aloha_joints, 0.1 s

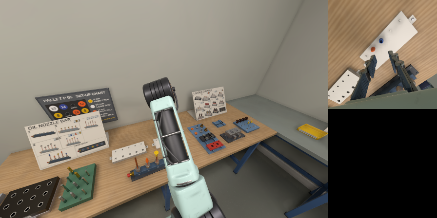R joints -1 47 -24 86 22 52 1, 575 -143 108, -1 0 -100, -51 -86 0, 39. Torso joints 404. Base. Camera 2 102 740, 77 -31 -55, -37 -93 0
[-0.023, 0.827, -0.420, 1.496, 0.387, 0.910, 0.021, 0.28, 0.404, 0.000, 0.000, 0.000]

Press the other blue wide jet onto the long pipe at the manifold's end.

[0.018, 0.925, -0.416, 1.381, 0.414, 0.921, 0.063, 0.28, 0.404, 0.000, 0.000, 0.000]
